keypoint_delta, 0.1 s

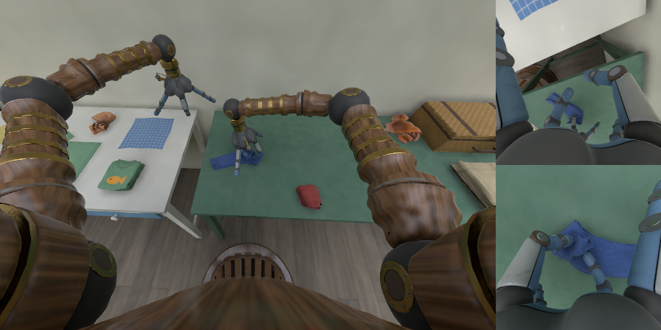R 16 712 536, 28 95 -14, -84 31 44, 36, tips 0 -28 179, 143 0 160, 0 27 179, -145 0 158. L -317 559 719, 0 100 0, -34 0 94, 36, tips 0 28 179, 146 0 157, 0 -28 179, -146 0 157. Base. Head 0 56. Camera 1548, 0 83 55, 100 0 0

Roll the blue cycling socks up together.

R506497497481511511486500508t500501500i503500498m500501500r499500499 L500500500499500504502500496t500500500i499500500m500500500r500500500 B500500500
